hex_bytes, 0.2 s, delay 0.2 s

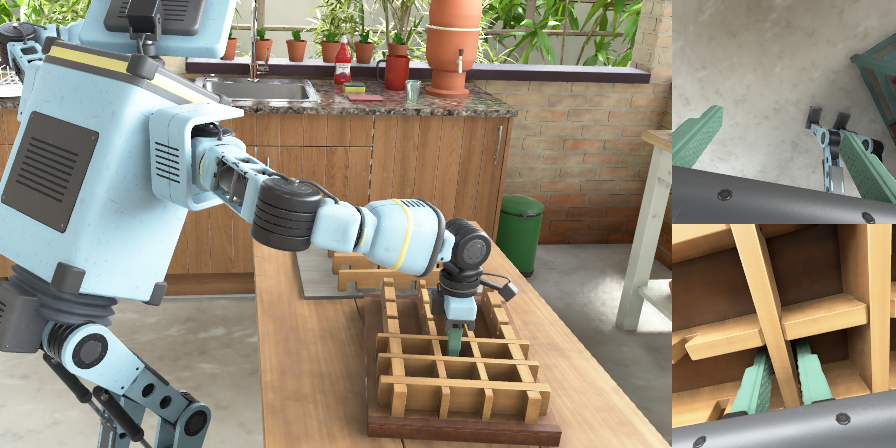R 235 654 1059, 1 100 0, -2 0 -100, 24. L -539 465 1980, 0 100 0, 77 0 -63, 110. Base. Camera 706, 2 37 93, 100 -5 0

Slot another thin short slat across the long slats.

7C06B86D58038077E7C8F800800800800800800000800800800
